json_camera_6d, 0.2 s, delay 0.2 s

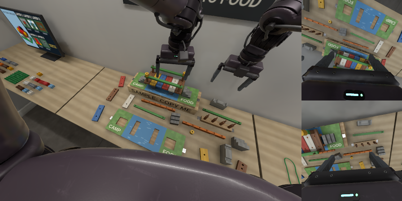R 356 -81 474, 0 56 83, 88 39 -26, 110. L 91 -109 439, 0 56 83, -99 -11 7, 110. Base. Head 8 56. Camera 657, 0 -56 -83
{"right": {"position": [0.356, -0.081, 0.474], "rotation": [0.469, -0.734, 0.491, 0.883, 0.391, -0.260], "gripper": 0.110}, "left": {"position": [0.091, -0.109, 0.439], "rotation": [-0.135, 0.823, -0.552, -0.991, -0.112, 0.075], "gripper": 0.110}, "base": [0.000, 0.000, 0.000], "head": [0.135, 0.978]}

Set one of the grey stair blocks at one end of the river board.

{"right": {"position": [0.365, -0.076, 0.488], "rotation": [0.368, -0.784, 0.500, 0.930, 0.304, -0.207], "gripper": 0.070}, "left": {"position": [0.094, -0.101, 0.446], "rotation": [-0.007, 0.830, -0.558, -1.000, -0.006, 0.003], "gripper": 0.073}, "base": [0.000, 0.000, 0.000], "head": [0.134, 0.978]}
